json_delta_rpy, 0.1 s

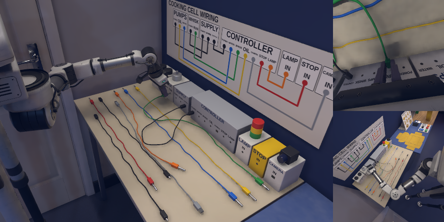R 818 231 55, 34 0 -94, 0 100 0, 13. Base. Camera 237 -749 715, 43 71 -56, 86 -52 0

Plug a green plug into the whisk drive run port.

{"arm": {"position": {"x": 4.7, "y": -0.2, "z": -0.1}, "rotation": {"roll": 0.0, "pitch": -0.2, "yaw": 0.0}, "grip": 0.00}}
